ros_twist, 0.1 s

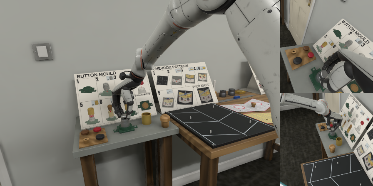R 752 -114 77, -3 3 -100, 98 17 -2, 25, tips 22 38 177, 34 86 178, 9 84 178, -14 61 80, -31 60 72. Camera 117 244 373, 78 -57 -26, -60 -80 -6

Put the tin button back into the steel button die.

twist: {linear: {x: 0.000, y: 0.000, z: 0.000}, angular: {x: 0.00, y: 0.00, z: 0.00}}
gripper: {position: 0.011}
thumb: {thumb_x: -0.001, thumb_y: -0.019, thumb_z: 0.009}
index: {index_x: 0.000, index_y: 0.000, index_z: 0.000}
middle: {middle_x: 0.000, middle_y: 0.000, middle_z: 0.000}
ring: {ring_x: 0.000, ring_y: 0.000, ring_z: 0.000}
little: {little_x: 0.000, little_y: 0.000, little_z: 0.000}
